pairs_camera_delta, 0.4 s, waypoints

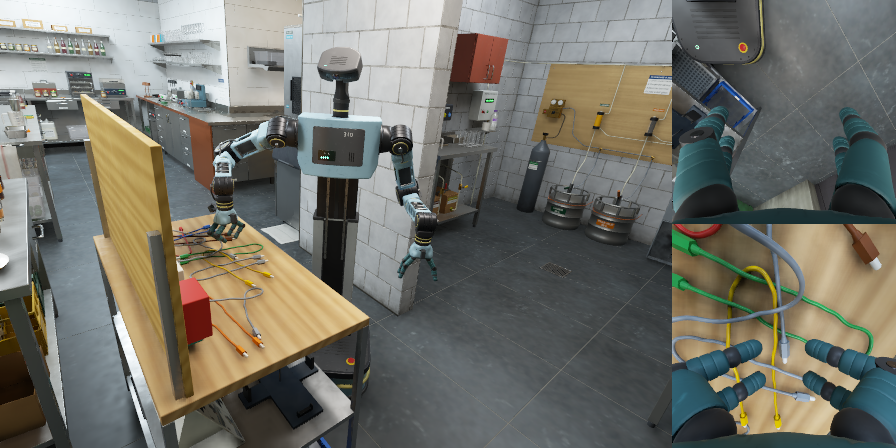R -416 65 1391, -6 92 39, 55 -30 78, 37, tips 19 -27 111, 19 26 111, -19 26 111, -19 -26 111. L 314 193 1402, -5 92 39, 100 7 -4, 112, tips 19 66 131, 19 -66 131, -19 -66 131, -19 66 131. Base. Camera 1540, 5 -92 -39

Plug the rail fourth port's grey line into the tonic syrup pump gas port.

R: position x=+2 y=+10 z=+4 rotation rx=+2.8 ry=-1.6 rz=+3.6 grip=-6 thumb thumb_x=+0 thumb_y=+3 thumb_z=-2 index index_x=+0 index_y=-4 index_z=-2 middle middle_x=+0 middle_y=-3 middle_z=-2 ring ring_x=+0 ring_y=+3 ring_z=-2 | L: position x=+0 y=+0 z=+1 rotation rx=-0.3 ry=+0.3 rz=+0.0 thumb thumb_x=+0 thumb_y=+0 thumb_z=+0 ring ring_x=+0 ring_y=+0 ring_z=+0 | base forward=+1 left=+0 turn_left=+0.0
